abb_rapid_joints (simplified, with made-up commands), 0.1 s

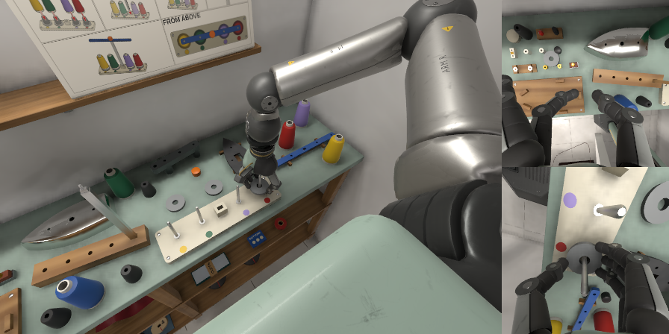R joints 111 53 -125 124 -68 -1 136, 427 -270 51, 2 0 -100, 93 37 2, 50, tips 0 -36 145, 23 23 146, 0 32 146, -23 22 146. L joints 142 69 -131 123 -75 7 -137, 490 359 213, 30 -4 -95, -14 -99 0, 20, tips 0 19 145, 23 -102 129, 0 -18 147, -23 -102 129. Torso joints 689. Base. Camera 118 -40 610, 53 -34 -78, -54 -84 0
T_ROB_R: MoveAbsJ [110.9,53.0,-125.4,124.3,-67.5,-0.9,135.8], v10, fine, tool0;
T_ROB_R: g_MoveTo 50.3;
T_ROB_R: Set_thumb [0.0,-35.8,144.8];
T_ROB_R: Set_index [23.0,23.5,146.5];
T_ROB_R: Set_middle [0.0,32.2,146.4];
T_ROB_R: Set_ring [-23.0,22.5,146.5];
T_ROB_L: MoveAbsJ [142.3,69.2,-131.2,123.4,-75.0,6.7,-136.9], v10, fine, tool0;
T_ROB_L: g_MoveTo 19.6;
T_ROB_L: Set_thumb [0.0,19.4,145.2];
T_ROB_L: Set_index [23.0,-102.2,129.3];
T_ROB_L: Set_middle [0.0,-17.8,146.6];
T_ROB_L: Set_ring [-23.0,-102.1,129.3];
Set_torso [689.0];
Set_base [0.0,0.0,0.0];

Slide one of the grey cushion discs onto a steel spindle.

T_ROB_R: MoveAbsJ [109.2,52.9,-125.8,123.7,-66.4,-2.5,135.3], v80, fine, tool0;
T_ROB_R: g_MoveTo 35.4;
T_ROB_R: Set_thumb [0.0,-24.6,142.9];
T_ROB_R: Set_index [23.0,16.7,144.6];
T_ROB_R: Set_middle [0.0,26.3,145.4];
T_ROB_R: Set_ring [-23.0,18.0,145.4];
T_ROB_L: g_MoveTo 19.9;
T_ROB_L: Set_thumb [0.0,19.3,145.3];
T_ROB_L: Set_index [23.0,-102.1,129.2];
T_ROB_L: Set_middle [0.0,-18.2,146.4];
T_ROB_L: Set_ring [-23.0,-101.6,129.9];
Set_base [-0.1,-0.2,0.0];
